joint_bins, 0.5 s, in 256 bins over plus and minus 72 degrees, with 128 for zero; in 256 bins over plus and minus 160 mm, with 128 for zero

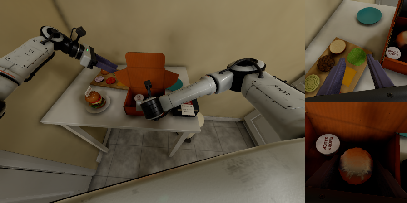R joints 79 24 -104 117 -146 92 111, 490 -90 892, 64 -13 -75, -20 -98 0, 81. L joints 81 22 -69 45 -69 73 -62, 666 71 1021, 14 -70 -70, -98 -20 0, 50. Torso joints 390. Base. Head -13 52. Camera 144 -17 1353, 61 -14 -78, -22 -97 0

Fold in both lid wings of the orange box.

139 131 142 138 145 139 122 155 128 128 128 128 128 128 128 101 128 128 128 128 128 128
